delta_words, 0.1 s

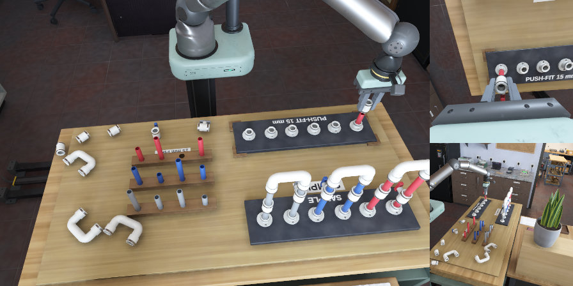R 418 683 640, 0 100 0, -100 0 -8, 24. Base. Camera 803, -3 80 60, 100 4 0

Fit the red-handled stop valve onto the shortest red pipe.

R down 5 near 1 tipaway 0 close 24 B500500500
